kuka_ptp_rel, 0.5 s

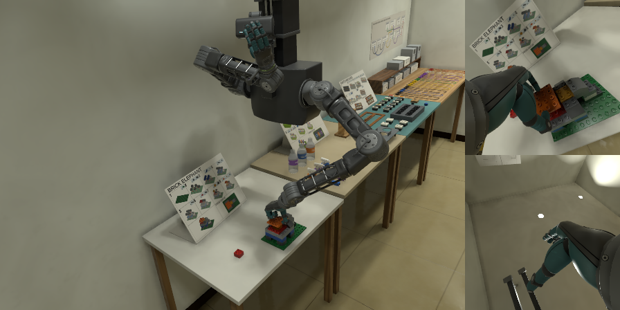R joints 126 -7 -97 94 -25 -96 -31, 396 159 1701, 11 -41 91, 63 73 25, 96, tips 15 -12 123, 21 106 124, 4 106 125, -13 107 122. L joints 48 63 -94 110 90 -32 -57, 336 186 867, 0 0 -100, -3 100 0, 33, tips 15 -14 110, 16 -79 109, 7 -45 63, -11 -43 55. Torso joints 501. Base. Camera 1350 999 1862, -62 -64 -44, -68 73 -11

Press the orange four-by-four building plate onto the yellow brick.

L: PTP_REL {A1 -1.25, A2 -0.42, A3 -0.05, A4 -1.15, A5 1.14, A6 1.03, A7 -2.61}
L: GRIP(17.9)
